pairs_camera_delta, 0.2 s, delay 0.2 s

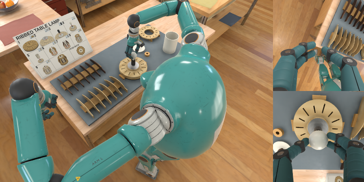R -21 -236 1150, -3 60 80, -64 60 -48, 38, tips 0 -29 145, 12 27 147, -12 26 147. L -358 76 746, -11 34 94, 41 -84 35, 12, tips 0 15 146, 12 -14 147, -12 -14 147. Base. Camera 953, 2 -59 -81

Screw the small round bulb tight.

R: position x=+1 y=+1 z=+0 rotation rx=-1.5 ry=+26.0 rz=+35.5 grip=-17 thumb thumb_x=+0 thumb_y=+14 thumb_z=-4 index index_x=+0 index_y=-12 index_z=-2 middle middle_x=+0 middle_y=-9 middle_z=-2 | L: position x=+0 y=+0 z=+0 grip=-1 thumb thumb_x=+0 thumb_y=+0 thumb_z=+0 index index_x=+0 index_y=+0 index_z=+0 middle middle_x=+0 middle_y=+0 middle_z=+0 | base forward=+0 left=+0 turn_left=+0.0
